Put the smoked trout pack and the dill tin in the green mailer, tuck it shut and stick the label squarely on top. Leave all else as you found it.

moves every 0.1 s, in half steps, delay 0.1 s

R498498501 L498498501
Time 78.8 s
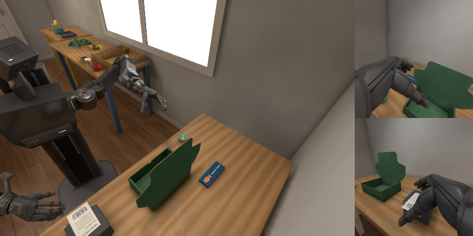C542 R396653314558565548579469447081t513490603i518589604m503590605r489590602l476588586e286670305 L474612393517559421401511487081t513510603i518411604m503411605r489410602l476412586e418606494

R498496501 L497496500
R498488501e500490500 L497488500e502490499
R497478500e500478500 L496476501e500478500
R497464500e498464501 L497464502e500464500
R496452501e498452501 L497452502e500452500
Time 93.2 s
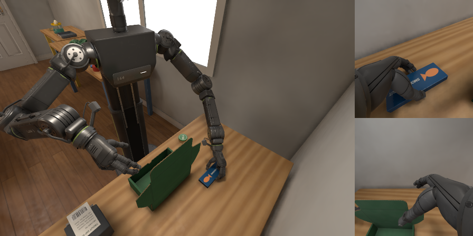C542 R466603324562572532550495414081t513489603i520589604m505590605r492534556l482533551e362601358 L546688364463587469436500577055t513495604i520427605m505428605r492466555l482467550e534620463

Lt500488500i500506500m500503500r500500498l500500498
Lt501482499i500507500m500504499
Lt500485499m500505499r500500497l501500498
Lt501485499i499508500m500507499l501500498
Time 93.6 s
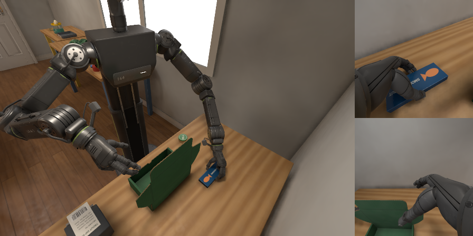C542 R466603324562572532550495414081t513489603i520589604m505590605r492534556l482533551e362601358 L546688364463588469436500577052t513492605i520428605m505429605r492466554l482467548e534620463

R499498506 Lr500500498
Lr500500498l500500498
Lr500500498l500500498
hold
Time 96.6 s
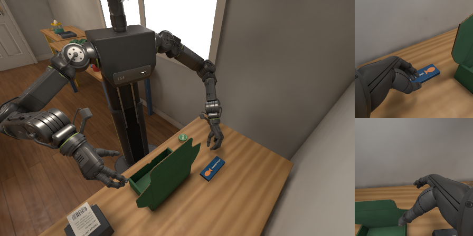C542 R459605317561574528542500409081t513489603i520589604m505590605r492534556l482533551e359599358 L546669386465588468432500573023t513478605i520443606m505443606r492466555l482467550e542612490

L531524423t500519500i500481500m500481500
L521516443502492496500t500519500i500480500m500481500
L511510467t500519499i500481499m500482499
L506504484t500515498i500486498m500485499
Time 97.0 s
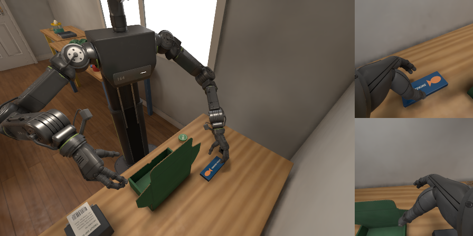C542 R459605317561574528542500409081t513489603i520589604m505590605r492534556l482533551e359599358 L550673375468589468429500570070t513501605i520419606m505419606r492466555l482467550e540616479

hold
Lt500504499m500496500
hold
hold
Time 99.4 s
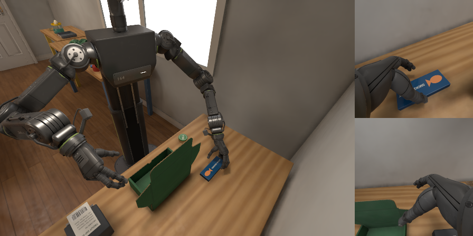C542 R459605317561574528542500409081t513489603i520589604m505590605r492534556l482533551e359599358 L549682373469589467428500569071t513501604i520420605m505415605r492466555l482467550e537620475

L491548494500500500500t500494500i500506500m500505500
L493532497i500506500m500505500
L497518500t500495500i500506500m500505500
L498508501t500494500i500506500m500505500
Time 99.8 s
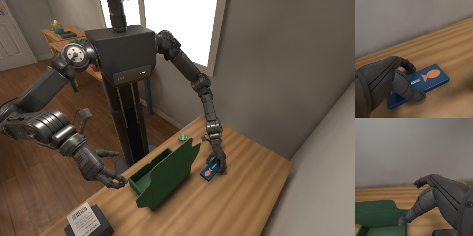C542 R459605317561574528542500409081t513489603i520589604m505590605r492534556l482533551e359599358 L548688372468589467428500569059t513495604i520427605m505421605r492466555l482467550e534622472

L498504501i500506500m500505500
Lt499500500i500501500m500505500
Lt500501500m500505500
Lm500505500
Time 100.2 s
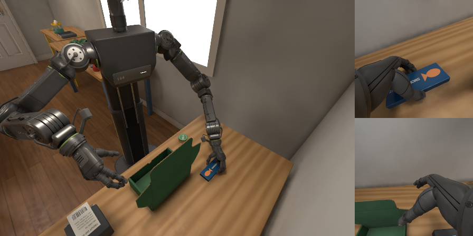C542 R459605317561574528542500409081t513489603i520589604m505590605r492534556l482533551e359599358 L548689372469589467428500569055t513495604i520428605m505427605r492466555l482467550e534623472

Lm500505500
Lt500499500m501500500
Lt500492500i500503500m500502499l500500499
Lt500485500i499506500m500504499r500500498l500500498
Lt500482499i499508500m499507499
Lr500500497l501500498
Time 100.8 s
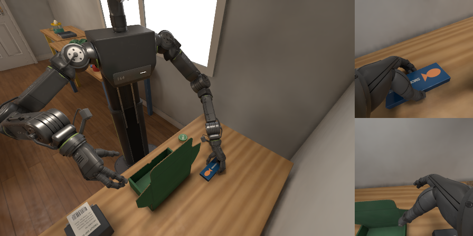C542 R459605317561574528542500409081t513489603i520589604m505590605r492534556l482533551e359599358 L548689372469589467428500569052t513493604i520429605m505429605r492466554l482467549e534623472

Li499509500m500509499l501500498
Lr500500498
Lm500508499r500500498l500500498
hold
Lr500500498l500500498
hold
L500496503i500509499r500500498l500499498
L503476508
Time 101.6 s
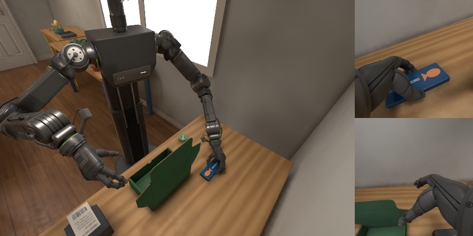C542 R459605317561574528542500409081t513489603i520589604m505590605r492534556l482533551e359599358 L548689372469589467428500569051t513493605i520430606m505429605r492466550l482467545e534623472

L503452515e524478523
L504426534r499499499l500499499
L501412556
L485418582
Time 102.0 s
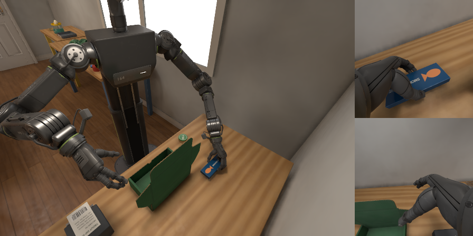C542 R459605317561574528542500409081t513489603i520589604m505590605r492534556l482533551e359599358 L549681375469589467428500569051t512493605i520430605m505430605r492466548l482466543e538619479

L465430602
L446442613t502484499r500499499
L433450612
L412456587
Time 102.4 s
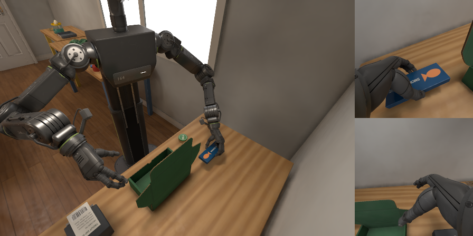C542 R459605317561574528542500409081t513489603i520589604m505590605r492534556l482533551e359599358 L544670390469589467427500569051t512493605i520430605m505430605r491465547l482465543e540613497

L395462553
L385474501e479530498
L385484457e469558453
L386492427e460574420
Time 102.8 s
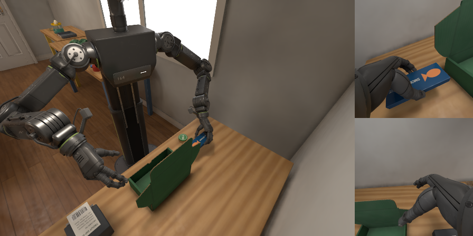C542 R459605317561574528542500409081t513489603i520589604m505590605r492534556l482533551e359599358 L528665398469589467428500569051t513493605i520430605m505430605r491465547l482465543e537616501

L388494413e450578403
L389496410e443572396
L389496410500498500500e438564392
L389496410
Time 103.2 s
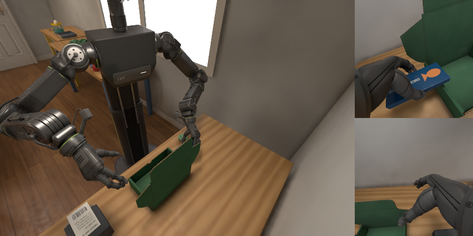C542 R459605317561574528542500409081t513489603i520589604m505590605r492534556l482533551e359599358 L510665384469589468428500569051t513493605i520430605m505430605r491465547l482465543e529628485

L392496410
L399496417
L409496428
L432496446e453514431
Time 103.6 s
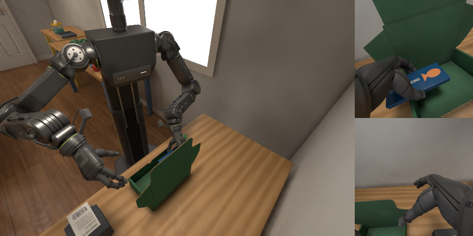C542 R459605317561574528542500409081t513489603i520589604m505590605r492534556l482533551e359599358 L493665369469589468427500568051t513493605i520430605m505430605r491465547l482465543e517635469

L452496463e469506451
L473496480
hold
hold
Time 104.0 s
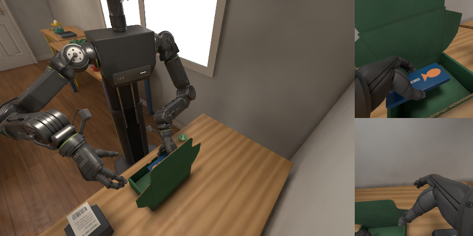C542 R459605317561574528542500409081t513489603i520589604m505590605r492534556l482533551e359599358 L485664363469589467427500568051t513493605i520430605m505430605r491465547l482465543e513636463

hold
hold
L500522503
L500548503
L501578504498500501500
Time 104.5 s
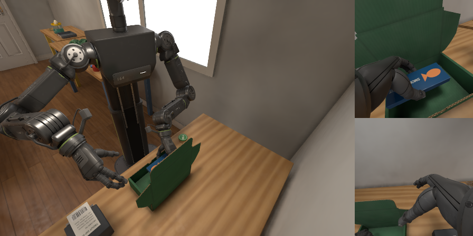C542 R459605317561574528542500409081t513489603i520589604m505590605r492534556l482533551e359599358 L485666363469589467427500569051t513493605i520430605m505430605r491465547l482465543e512636463

L501594504
L501594504e480510507
L501582504
L501562504
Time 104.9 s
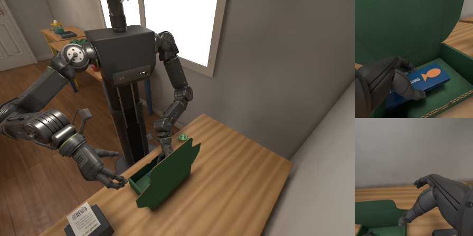C542 R459605317561574528542500409081t513489603i520589604m505590605r492534556l482533551e359599358 L485680362469589467427500569051t513493605i520430605m505430605r491465547l482465543e509638465

L501542504
L500522503
hold
hold
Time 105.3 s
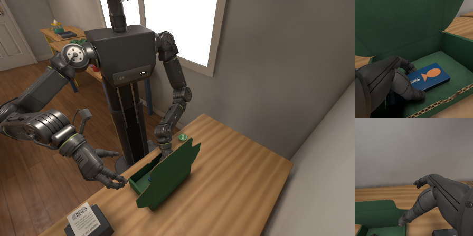C542 R459605317561574528542500409081t513489603i520589604m505590605r492534556l482533551e359599358 L485687363468589467427500569051t513493605i520430605m505430605r491465547l482465543e507639465

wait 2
Lt501492500i500504500m500504500
L501496502t499500500i500501500m500501500
L501494502t500501500i500499500m500499500
L501488502t500501500i500498500m500498500
L501460504t501501500i500497500m500497500
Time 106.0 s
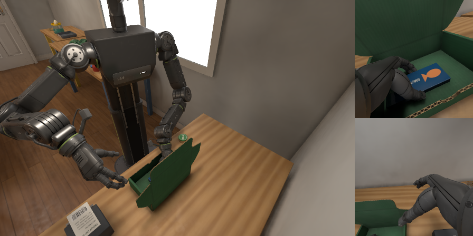C542 R459605317561574528542500409081t513489603i520589604m505590605r492534556l482533551e359599358 L485687363469589467427500569054t512496605i520429605m505429605r491465547l482465543e507639465

L501428504t500502500i500497500m500497500
L502396506t500508500i500491500m500491500r500500502l500500502e529486496
L507380513498502501500t500513499i500486500m500487500r500501503l500501503e539482499
L525394541495508503500t500512499i500486499m500486500r500503504l501502503e559478531
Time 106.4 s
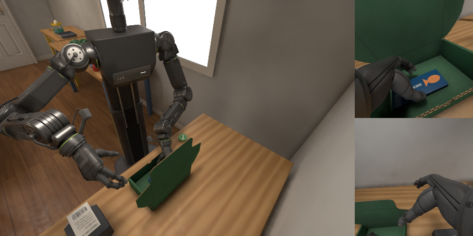C542 R459605317561574528542500409081t513489603i520589604m505590605r492534556l482533551e359599358 L485676363469589467427500568065t512500605i520423606m505422606r491465548l482465544e511637465

L544424575493514507500r500501505l500501504e575472574
L559460603491520509500t500503499e583464613
L566490620491520511500l500500503e584452634
L566508627493518510500r500500502
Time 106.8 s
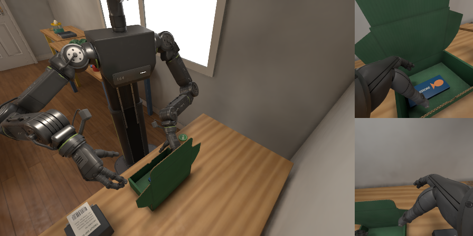C542 R459605317561574528542500409081t513489603i520589604m505590605r492534556l482533551e359599358 L492664374463586466432500574081t512510603i520411604m505411606r492466553l482467548e523632479

L563518632494514509500
L558520633495510506500l501500501
L552522635r500500501
L549524634498504501500
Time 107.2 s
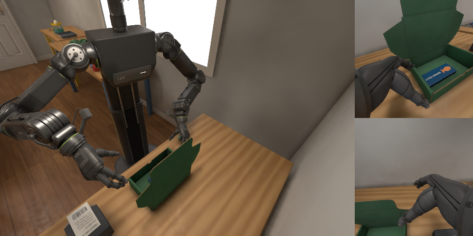C542 R459605317561574528542500409081t513489603i520589604m505590605r492534556l482533551e359599358 L502667395457583466438500578081t512510603i520411604m505411606r492466555l482467550e532621502

L548524635
L548526635
L545524628
L531516591
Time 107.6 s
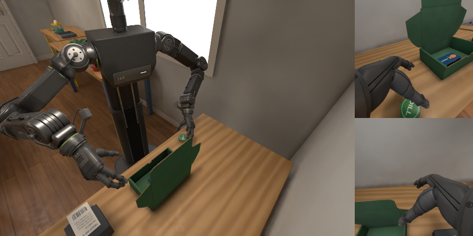C542 R459605317561574528542500409081t513489603i520589604m505590605r492534556l482533551e359599358 L510671416456583465438500579081t512510603i520411604m505411606r492466555l482467550e534607520

L516508553
hold
hold
hold
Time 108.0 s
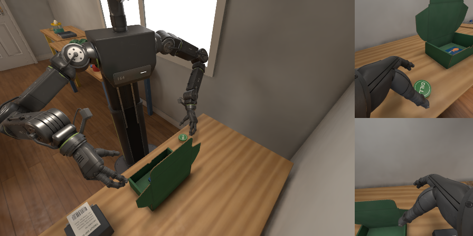C542 R459605317561574528542500409081t513489603i520589604m505590605r492534556l482533551e359599358 L513672425456583466439500579081t512510603i520411604m505411606r492466555l482467550e535602523

L498500501
hold
hold
hold
L500500500
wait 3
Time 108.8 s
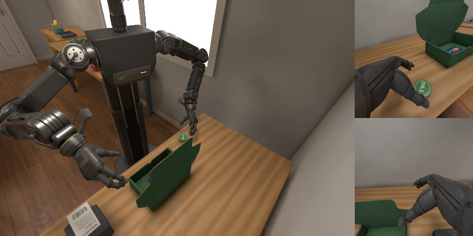C542 R459605317561574528542500409081t513489603i520589604m505590605r492534556l482533551e359599358 L513673425456583466439500579081t512510603i520411604m505411606r492466555l482467550e535603523

L495522496t500490502i500505501m500504500
L493546493498502501500e488534487
L489564491i500505501m500504500
L487568489t500496500i500505500m500504500
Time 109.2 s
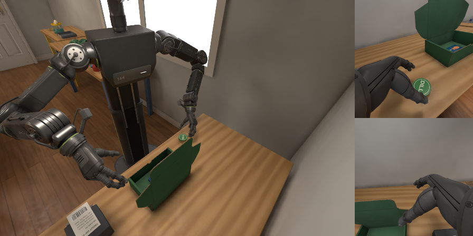C542 R459605317561574528542500409081t513489603i520589604m505590605r492534556l482533551e359599358 L513678424455583466439500579074t512502605i520416606m505415606r492466555l482467550e533607522

L487558489t500497500m500504500
L488546494i500503500m500504500
L492530496t500497500i500504500m500505500
L494518499i500504500m500505500
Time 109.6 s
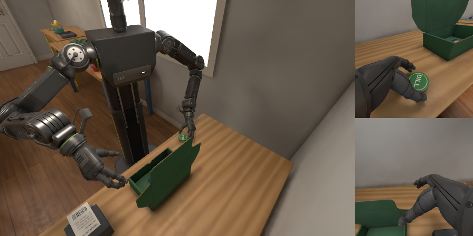C542 R459605317561574528542500409081t513489603i520589604m505590605r492534556l482533551e359599358 L511687422455583466440500580066t513499605i520421606m505419605r492466555l482467550e529614520

L497510500t500497500m500505500
Lt500497500i500504500m500505500
Li500504500m500505500
Lt500497500i500504500m500505500
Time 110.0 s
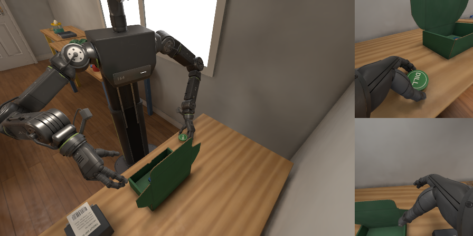C542 R459605317561574528542500409081t513489603i520589604m505590605r492534556l482533551e359599358 L511688422455583466439500580057t513496605i520426606m505426605r492466555l482467550e528615519

Li500504500m500505500
Lt500497500i500504500m500505500
Lt500502500i500504500m500502500
Lt500498500i499500500
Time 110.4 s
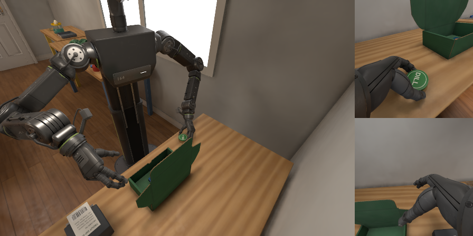C542 R459605317561574528542500409081t513489603i520589604m505590605r492534556l482533551e359599358 L511688422455583466439500580053t513495605i520430606m505430606r492466555l482467550e528615519

Lt500491500i499502500m500503499r500500499l500500499
Lt501484499i499504500m500506499r500500497l500500498
L500494503t501484499i500506500m500507499
L500470503i500508499m500509498l501500498
L500440503m500510498r500500498l501500498
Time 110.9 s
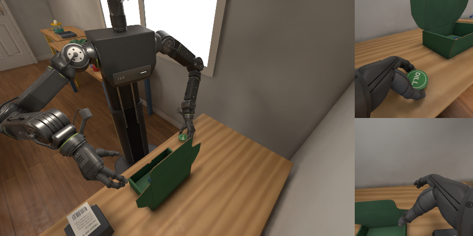C542 R459605317561574528542500409081t513489603i520589604m505590605r492534556l482533551e359599358 L511688422455583466439500580051t513493605i520430606m505430605r492466553l482467548e529614520

L500408503r500500498
L498382501t500485499m500509499r500500498l500500498
L498366501
L498368501r500500498l500500498e550410504
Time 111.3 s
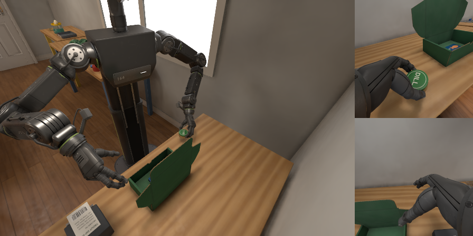C542 R459605317561574528542500409081t513489603i520589604m505590605r492534556l482533551e359599358 L511673422456583466439500579050t513493605i520431605m505431605r492466551l483467546e535604522

L497402502
hold
Lr500499498l500499499
L498492501
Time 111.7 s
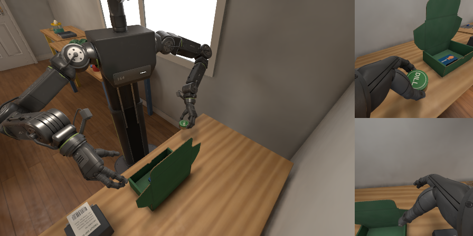C542 R459605317561574528542500409081t513489603i520589604m505590605r492534556l482533551e359599358 L511658422456583466439500579050t512493605i520431605m505430605r492466549l482467544e539595522

hold
hold
B500499501
B496492505
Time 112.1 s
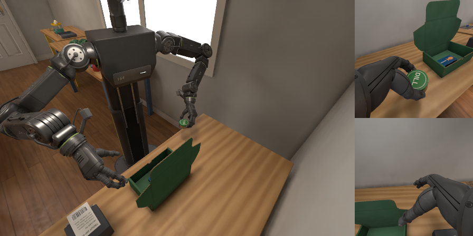C542 R459605317561574528542500409081t513489603i520589604m505590605r492534556l482533551e359599358 L511658422455583466439500580050t512493605i520431605m505430605r492466548l482466544e539595522

B491480513
B485467522
B480456529
B477450532
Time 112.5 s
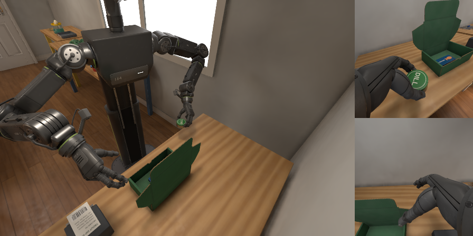C542 R456605316559574531546500411081t513489603i520589604m505590605r492534556l482533551e351599351 L502658424457582464436500577050t512493605i520431605m505430605r492466548l482466544e521595526

B478449533
B480453531
B483461526
B488472518
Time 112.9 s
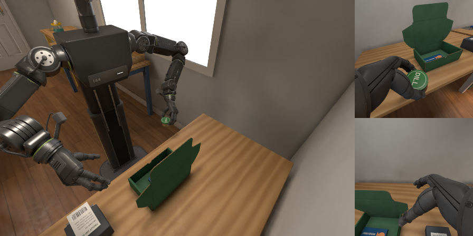C542 R445605314556574537555500416081t513489603i520589604m505590605r492534556l482533551e341599339 L481658425461583460429500570050t512493605i520431605m505430605r492466548l482466544e494595529

B494486509
hold
hold
hold
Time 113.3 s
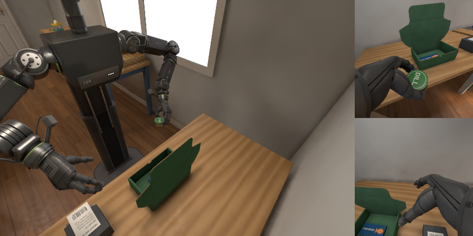C542 R444605313555574538557500418081t513489603i520589604m505590605r492534556l482533551e339599337 L477658426462583459427500568050t512493605i520431605m505430605r492466548l482466544e489595529

hold
Lt502484499r500499499l500499499
hold
hold
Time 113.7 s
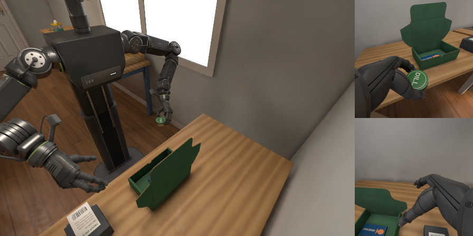C542 R444605313555574538557500418081t513489603i520589604m505590605r492534556l482533551e339599337 L477658426462583459427500568050t513493605i520431605m505431605r492465547l482465543e489595529

hold
L498504462500498500500
L493506419
L486506384500498500500
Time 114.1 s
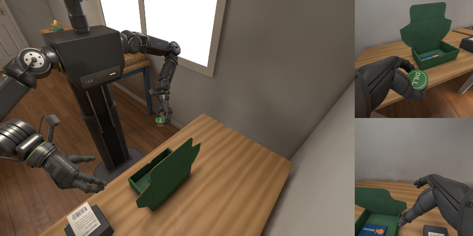C542 R445605313555574538557500418081t513489603i520589604m505590605r492534556l482533551e339599337 L477658423462583458426500568050t513493605i520431605m505431605r492465547l482465543e488601526

L486506370500498500500t500484498r499499500
L483506367500498500500
L485506366500498500500
L486506367500496500500e489580368
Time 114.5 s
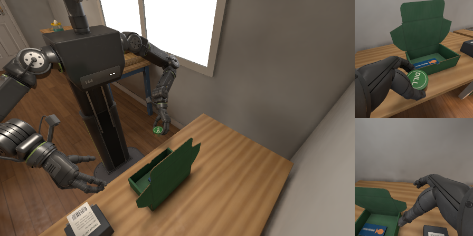C542 R445605313555574538557500418081t513489603i520589604m505590605r492534556l482533551e339599337 L475660402462583458426500567050t513493605i520431605m505431605r491464547l482465543e486620509

L484506368e487564364
L486506367499496498500e484552364
L486506367499496498500
L489508368
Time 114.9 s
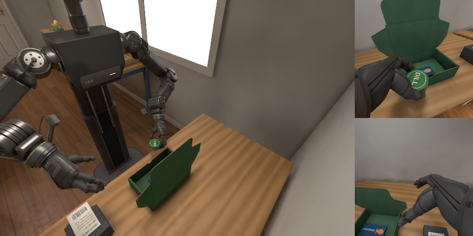C542 R445605313555574538557500418081t513489603i520589604m505590605r492534556l482533551e339599337 L473661380463583458425500566050t513493604i520431605m505431605r491464547l482465543e484629487

L492506368500494500500
L493506370500494500500
L496504370500492500500
L497504369499492498500
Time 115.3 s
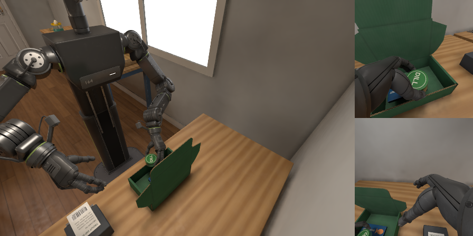C542 R444605313555574538557500418081t513489603i520589604m505590605r492534556l482533551e339599337 L471663359464583457423499564050t513493604i520431605m505431605r491464547l482465543e479632465

L500504377499490498500e466480374
L500502411
hold
hold
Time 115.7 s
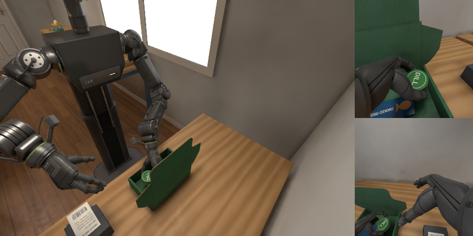C542 R444605313555574538557500418081t513489603i520589604m505590605r492534556l482533551e339599337 L471663340466583456421500561050t513493604i520431605m505431605r491464547l482465543e475629449

hold
hold
hold
hold
